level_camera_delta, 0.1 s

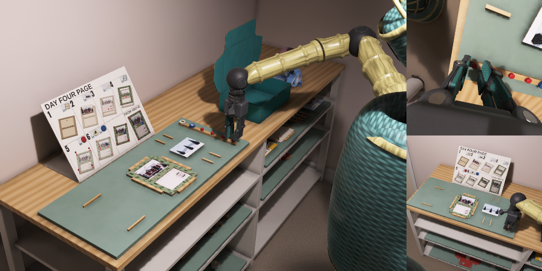R 148 977 1646, 0 100 0, -83 0 56, 27. Camera 1044, 1 52 86, 100 -3 0

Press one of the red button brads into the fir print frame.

R499507500
